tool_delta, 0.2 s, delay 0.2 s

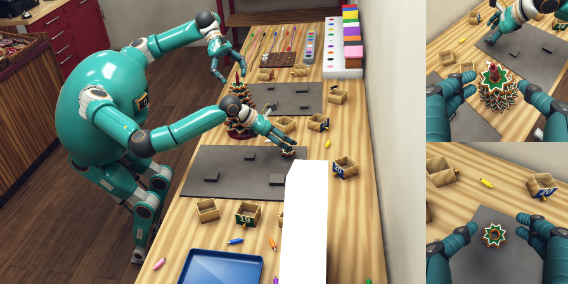R 138 792 1135, 73 68 3, 19 -16 -97, 55, tips 0 -37 145, 12 36 146, -12 36 147. L -16 639 1355, 34 73 -59, -91 9 -40, 60, tips 0 39 145, 12 -37 146, -12 -38 147. Base. Camera 866, -8 56 83, 99 14 0

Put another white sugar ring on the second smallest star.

R500500500500500500501t500500500i500500500m500500500 L485503452500500500501t500500500i500500500m500500500 B500500500
